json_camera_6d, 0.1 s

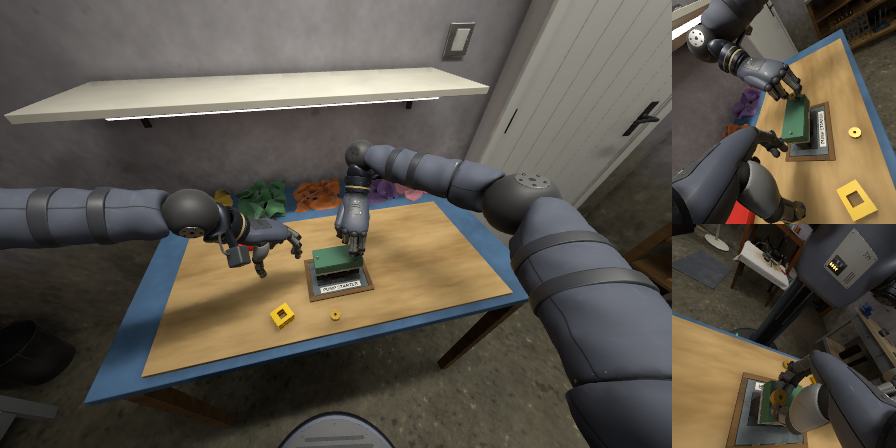R 54 58 575, -1 73 68, -15 67 -72, 17, tips 15 30 125, 24 63 125, 6 62 125, -10 42 56, -22 42 51. L -128 86 512, 0 73 68, -74 46 -49, 71, tips 15 -4 125, 24 -89 126, 6 -89 125, -10 -40 66, -21 -39 60. Base. Head -2 43. Camera 558, 0 -73 -69
{"right": {"position": [0.054, 0.058, 0.575], "rotation": [0.988, 0.113, -0.104, -0.153, 0.673, -0.724], "gripper": 0.017, "thumb": [0.015, 0.030, 0.125], "index": [0.024, 0.063, 0.125], "middle": [0.006, 0.062, 0.125], "ring": [-0.010, 0.042, 0.056], "little": [-0.022, 0.042, 0.051]}, "left": {"position": [-0.128, 0.086, 0.512], "rotation": [0.674, 0.503, -0.541, -0.739, 0.460, -0.492], "gripper": 0.071, "thumb": [0.015, -0.004, 0.125], "index": [0.024, -0.089, 0.126], "middle": [0.006, -0.089, 0.125], "ring": [-0.010, -0.040, 0.066], "little": [-0.021, -0.039, 0.060]}, "base": [0.000, 0.000, 0.000], "head": [-0.033, 0.755]}

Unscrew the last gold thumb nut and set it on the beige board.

{"right": {"position": [0.054, 0.058, 0.574], "rotation": [0.946, 0.225, -0.232, -0.323, 0.652, -0.686], "gripper": 0.018, "thumb": [0.015, 0.029, 0.125], "index": [0.024, 0.064, 0.125], "middle": [0.006, 0.063, 0.125], "ring": [-0.010, 0.043, 0.056], "little": [-0.022, 0.042, 0.050]}, "left": {"position": [-0.128, 0.087, 0.511], "rotation": [0.674, 0.504, -0.541, -0.739, 0.460, -0.492], "gripper": 0.070, "thumb": [0.015, -0.004, 0.125], "index": [0.024, -0.089, 0.126], "middle": [0.006, -0.090, 0.125], "ring": [-0.010, -0.040, 0.066], "little": [-0.022, -0.040, 0.059]}, "base": [0.000, 0.000, 0.000], "head": [-0.033, 0.755]}
